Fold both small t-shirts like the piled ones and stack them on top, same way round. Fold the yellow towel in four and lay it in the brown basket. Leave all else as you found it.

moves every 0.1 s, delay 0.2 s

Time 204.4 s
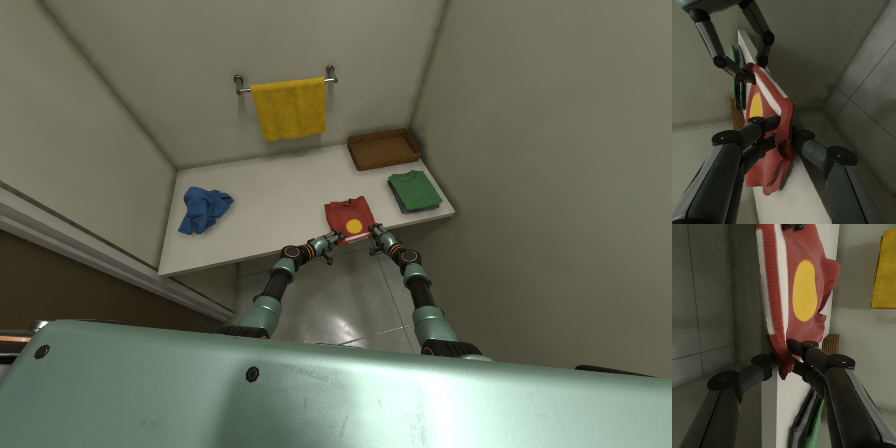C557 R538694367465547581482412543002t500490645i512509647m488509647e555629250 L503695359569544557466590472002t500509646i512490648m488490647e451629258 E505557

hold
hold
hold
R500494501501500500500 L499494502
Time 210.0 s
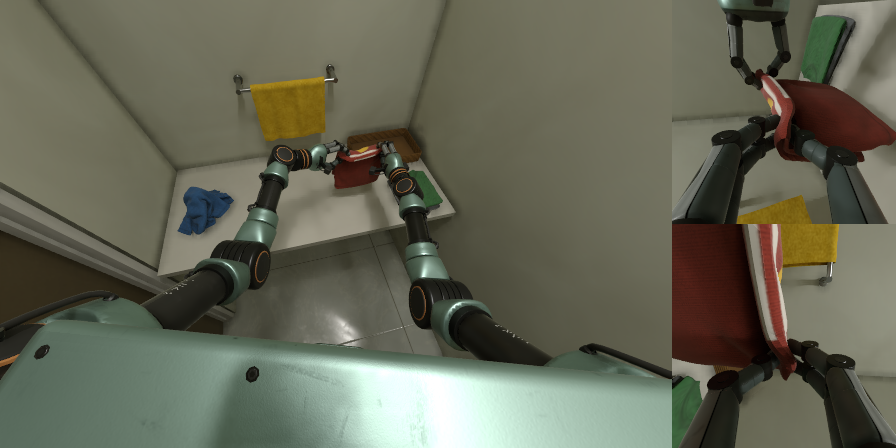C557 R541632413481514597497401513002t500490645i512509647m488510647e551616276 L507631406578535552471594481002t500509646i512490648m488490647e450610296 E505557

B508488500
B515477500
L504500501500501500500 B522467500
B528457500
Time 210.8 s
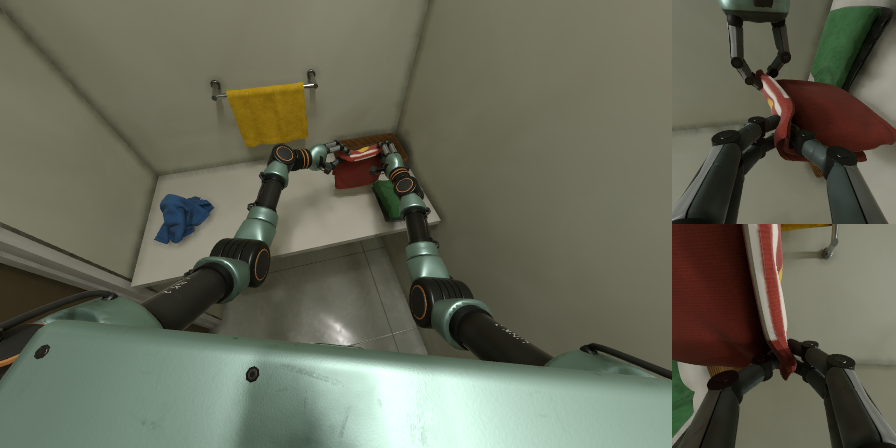C557 R542632413482514597497401514002t500490645i512509647m488510647e549616275 L507631406579534551471594481002t500509646i512490648m488490647e448609295 E505557

B534448500
B531452500
B525460500
B521468500
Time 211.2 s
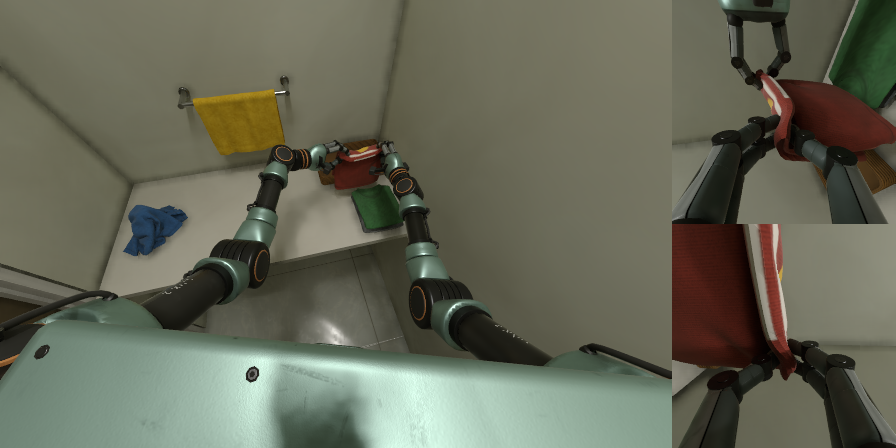C557 R541632413481514597497401514002t500490645i512509647m488510647e548616275 L507631405579534551471594481002t500509646i512490648m488490647e447609294 E505557

B514479500
B507490500
hold
hold
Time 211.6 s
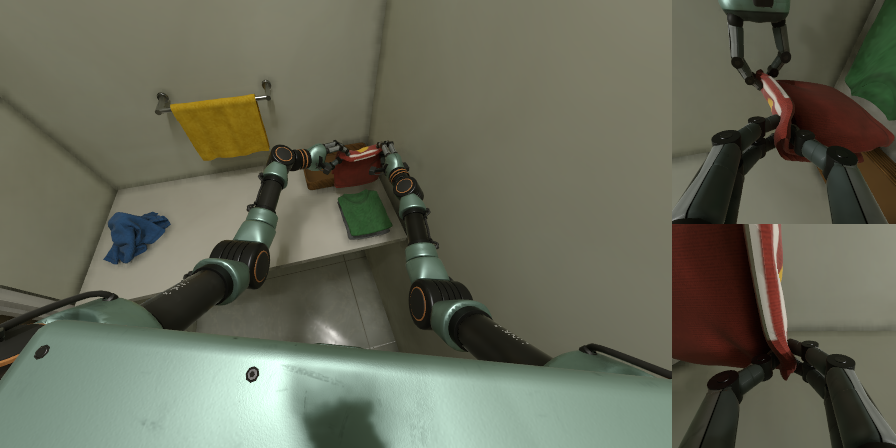C557 R540632413481514597497401514002t500490645i512509647m488510647e548616275 L506631405579535551471594481002t500509646i512490648m488490647e448610295 E505557

hold
hold
hold
hold
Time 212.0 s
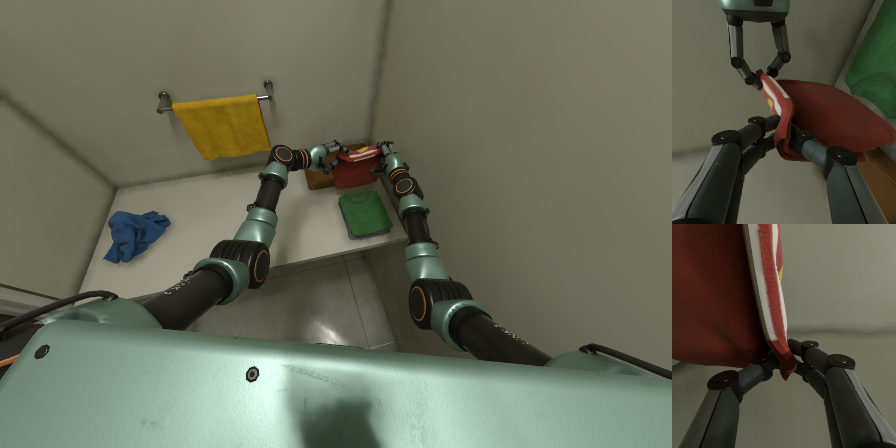C557 R541631413481514597497401513002t500490645i512509647m488510647e552616277 L507631406579534551472594481002t500509646i512490648m488490647e451610296 E505557

hold
hold
hold
hold
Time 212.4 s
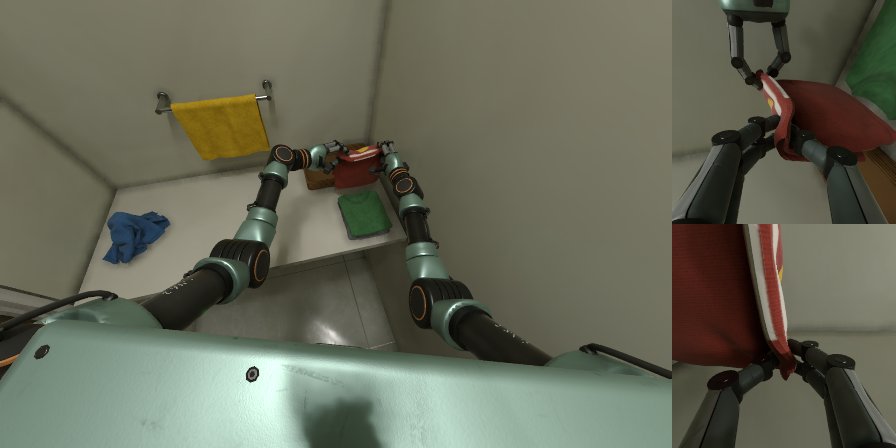C557 R541632413481514597497401514002t500490645i512509647m488510647e551616276 L507631406579534551471594481002t500509646i512490648m488490647e450609296 E505557

hold
hold
hold
hold
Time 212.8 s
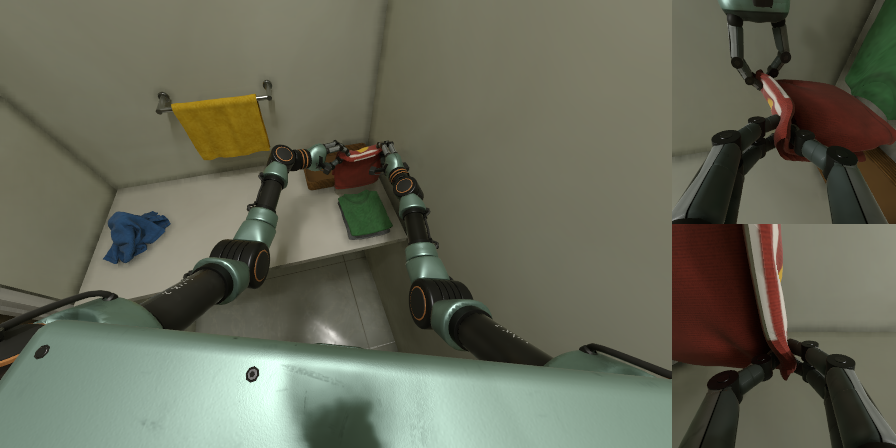C557 R541632413481514597497401514002t500490645i512509647m488510647e551616276 L507631406579534551471594481002t500509646i512490648m488490647e450609296 E505557

hold
hold
R499502501 L499503501
R499507503 L499508503
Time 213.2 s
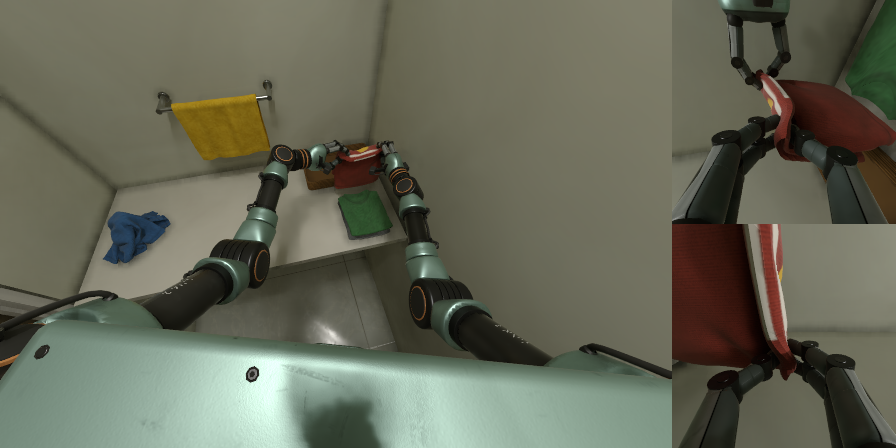C557 R541631413481514597497401513002t500490645i512509647m488510647e551616276 L507631406579534551471594481002t500509646i512490648m488490647e450609296 E505557

R499512503500501500500 L499512503
R499515501499501500500 L499515500
R500515495498501500500 L500516495500501500500
R502515490498500500500 L502516490500502501500
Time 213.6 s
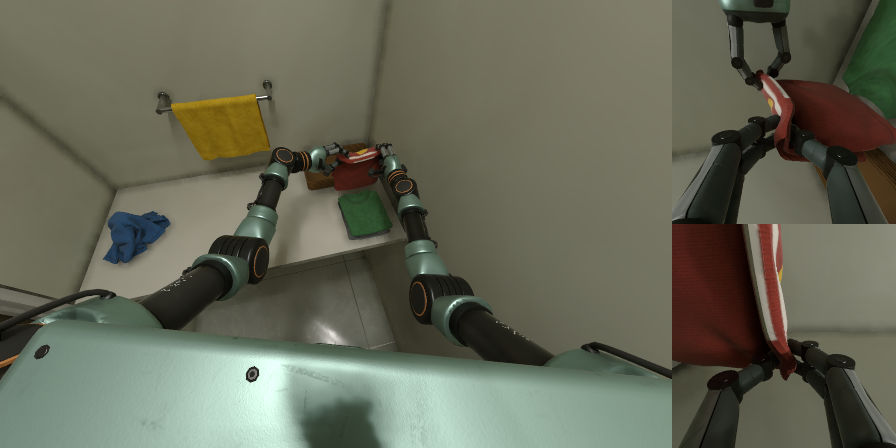C557 R541636414482514597497401514002t500490645i512509647m488510647e551615278 L507635407579534551471594481002t500509646i512490648m488490647e450608298 E505557

R503515486498500500500 L503516486500503501500
R503514485498500500500 L503516485500503501500
R503514485497500500500 L503516485500503500500
R504514485497500499500 L503515485500503500500
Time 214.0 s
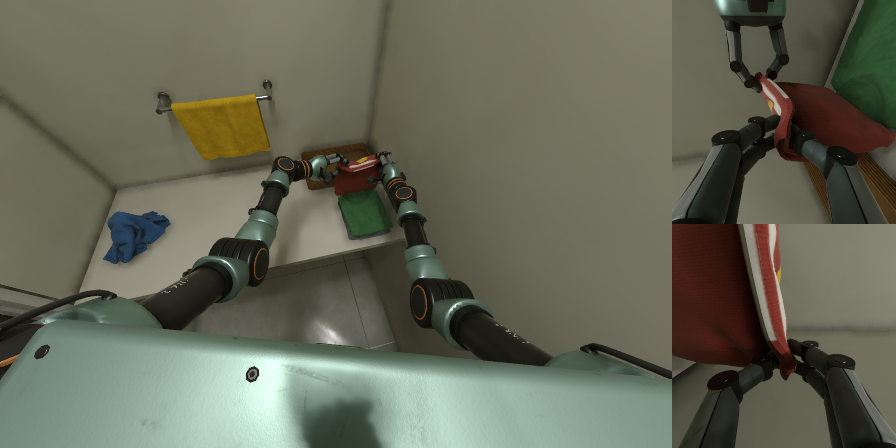C557 R541643411482517597497401517002t500490645i512509647m488510647e551616277 L507643403580535549470594482002t500509646i512490648m488490647e450609297 E505557

R504514484497500499500 L503514485500503501500
R503514484 L503514485500503501500
R503513484498500500500 L504514484500503501500
R504514484497500500500 L504515483
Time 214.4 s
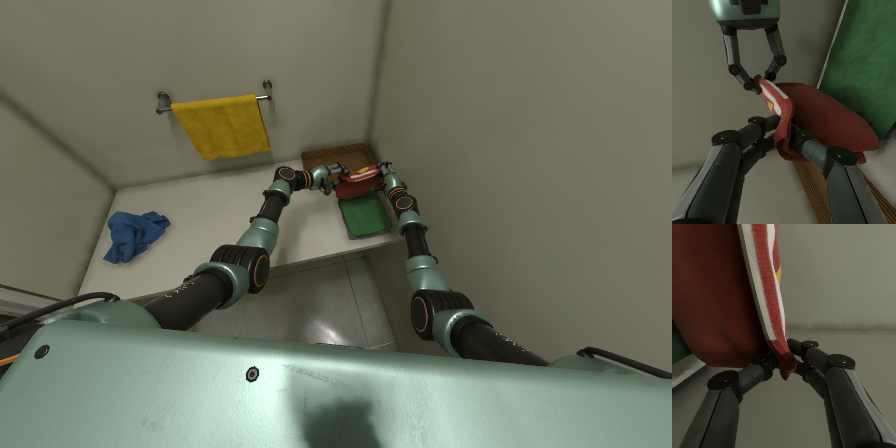C557 R543650405482521596496402521002t500490645i512509647m488510647e552619271 L509649398582536546469593483002t500509646i512490648m488490647e450611294 E505557

R504513485497500500500 L504514484500503500500
R503514484498500499500 L503514484500503500500
R503513484498501499500 L503514484500503501500
R503513484497501499500 L503514484499503501500
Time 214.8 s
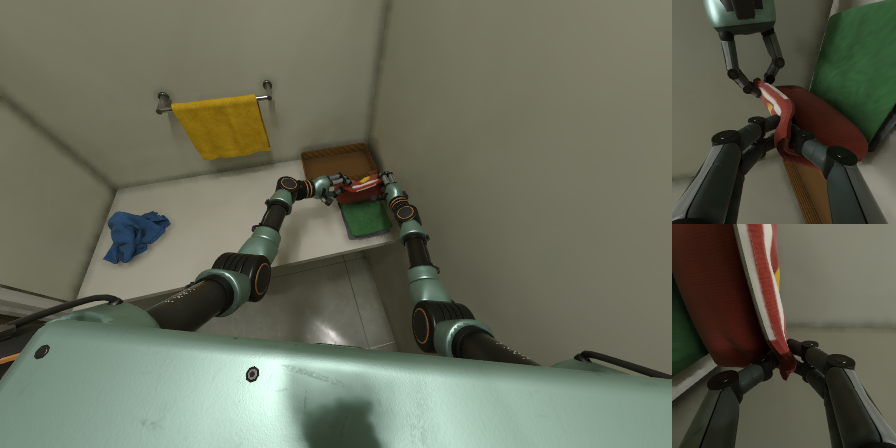C557 R544656400482525595496403525002t500490645i512509647m488510647e552622267 L510656392583536542468593484002t500509646i512490648m488490647e450614291 E505557

R504512484497500500500 L503513484500503501500
R504513484497500500500 L503513484500503501500
R504514484 L504514484500504501500
R504513485498501499500 L504514484
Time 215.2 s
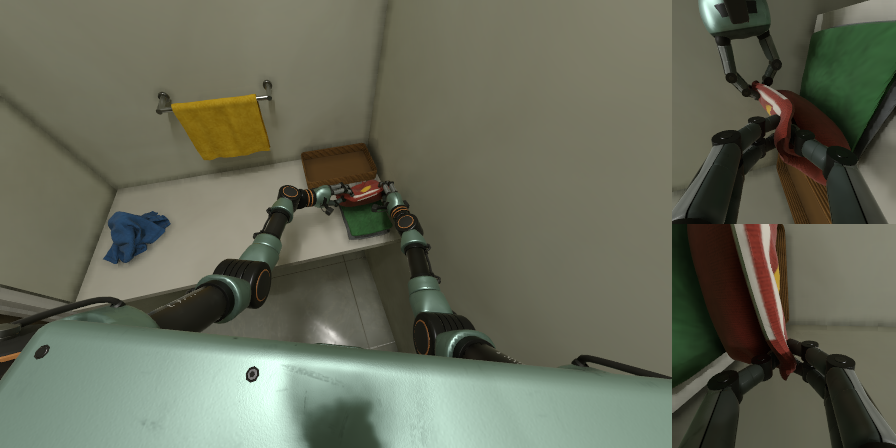C557 R546662393483529594495404528002t500490645i512509647m488510647e552625261 L512662386584538539466593485002t500509646i512490648m488490647e451616288 E505557

R504513484497501499500 L503513484500503500500
R503513483497501499500 L503513483499503500500
R503514483497500500500 L503513483499504501500
R504513484497500500500 L504514483500504501500
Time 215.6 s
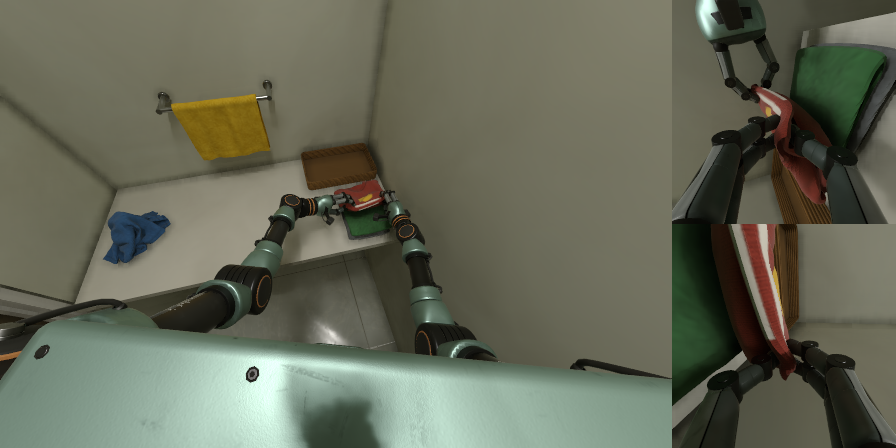C557 R547668387484533593495405532002t500490645i512509647m488510647e553626257 L513668380586538535465592486002t500509646i512490648m488491647e451618285 E505557

R504513484497501499500 L504513484500504501500
R504513484497501499500 L504513483500503501500
R503512484497501500500 L503512484500503501500
R504513483497501500500 L503513483500503500500
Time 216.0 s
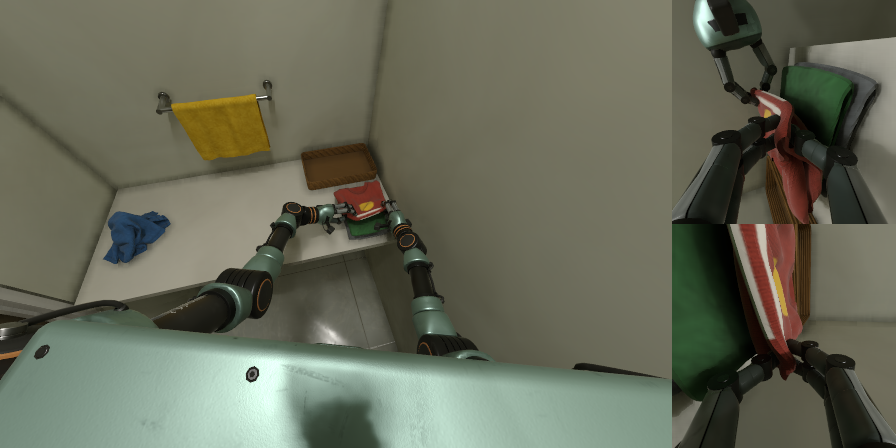C557 R549675381485537592494407536002t500490645i512509647m488509647e553628252 L515675373587540530463592487002t500509646i512490648m488491647e451618284 E505557

R504514483497501499500 L503513484500504500500
R504513485 L504513484500504501500
R503510487498500500500 L503510487
R502506491498500500500 L502507490
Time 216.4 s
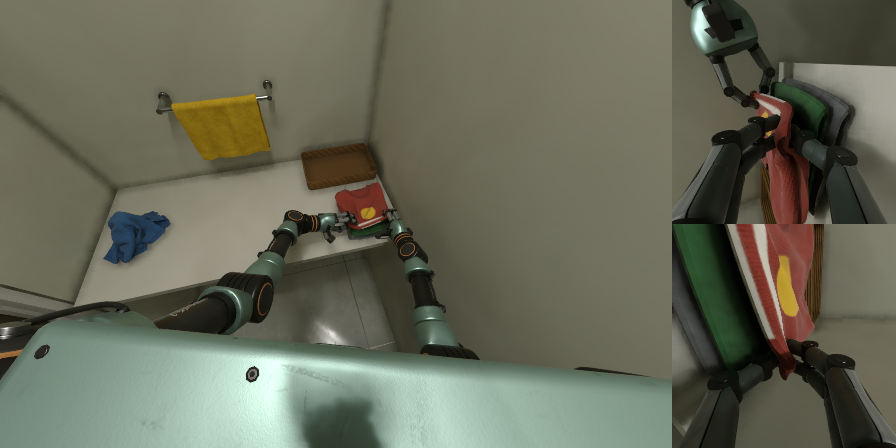C557 R550680374487541590494409540002t500490645i512509647m488509647e553629247 L516681367588540526462592489002t500509646i512490648m488491647e452619282 E505557

R501504494 L500503494500501500500
hold
hold
R500501499
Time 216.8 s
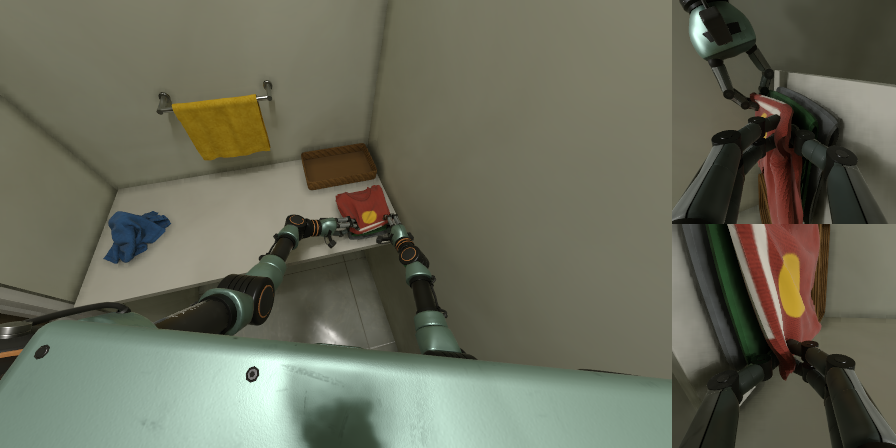C557 R551683372487542590494409542002t500490645i512509647m488509647e554630245 L517683364588540525461592490001t500509646i512490648m488491647e452620282 E505557

hold
hold
R500499499t500529482i500475486m500475487 L499498499t500469481i500527486m500525487
R500497499t500520488i500484491m500484491 L499497499t500479487i500518490m500517491
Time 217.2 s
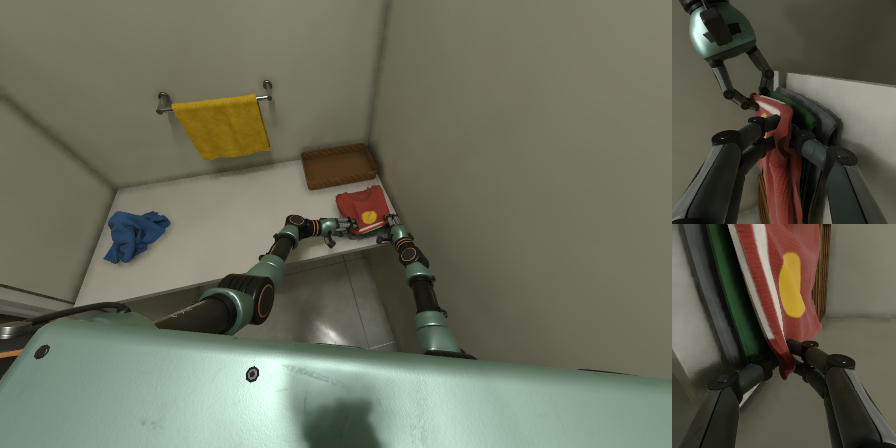C557 R551683371487542590494409542002t500490645i512509647m488509647e554630245 L517683364588540524461592490002t500509646i512490648m488491647e452620282 E505557

R500496499t500502497i500500497m500500497 L500496499t500498496i500502496m500500497
R500495500t500489500i500512499m500511499 L500495499t500512499i500490498m500489499
R499495500t500486501i500513500m500513500 L500495499499500500500t500515500i500488499m500487500
R499495500t500485502i500513501m500513501 L499495499t500515500i500487500m500486500
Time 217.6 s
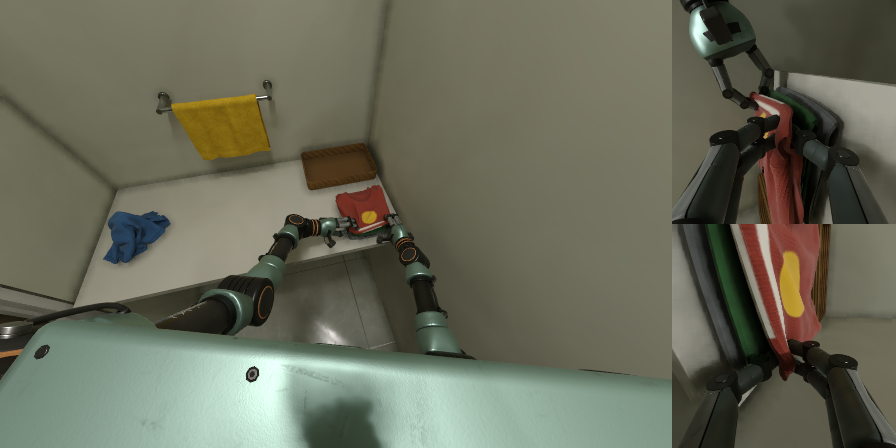C557 R551682371487542590494409542004t500489644i512510646m488511646e554630244 L517682364588540524461591489004t500510645i512489647m488490646e452620281 E505557

R500497499t500487502i500507501m500506501 L499496499t500514501i500493500m500493500
R500498499t500490501i500502500 L499497499t500511501i500498500m500498500
Rt500492501m500499500
Ri500499500 Lt500507502i500501501
